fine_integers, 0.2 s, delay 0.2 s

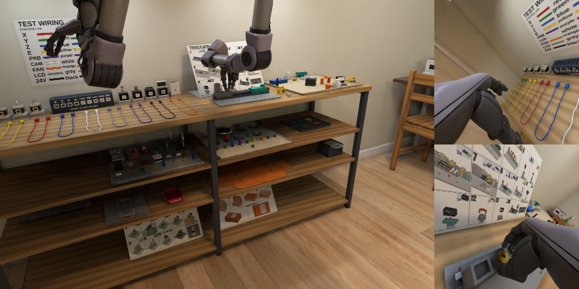R 457 -372 917, -1 0 -100, 37 -93 0, 31, tips 14 24 124, 23 70 125, 5 71 125, -12 41 59, -27 38 54. L 472 334 1141, 12 23 -97, -62 -74 -25, 96, tips 15 12 123, 26 -105 124, 5 -106 125, -16 -106 122, -40 -102 103. Base. Camera -724 543 1236, 75 -53 -39, -59 -81 -5
45676,-37153,91699,-30826,-5845,74,3139,1417,2391,12413,2254,6995,12515,500,7065,12525,-1157,4122,5856,-2731,3837,5373,47220,33424,114054,-27156,9770,-485,9600,1504,1199,12309,2592,-10543,12443,500,-10620,12530,-1612,-10633,12169,-3972,-10202,10318,0,0,0

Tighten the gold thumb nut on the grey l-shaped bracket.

45560,-37183,91449,-26125,-17349,-35,3304,1420,2317,12409,2212,7052,12513,500,7135,12520,-1145,3995,6540,-2724,3713,5881,47238,33412,114061,-27145,9763,-494,9600,1500,1194,12310,2592,-10540,12445,500,-10616,12531,-1611,-10632,12169,-3972,-10201,10319,-4,-18,0
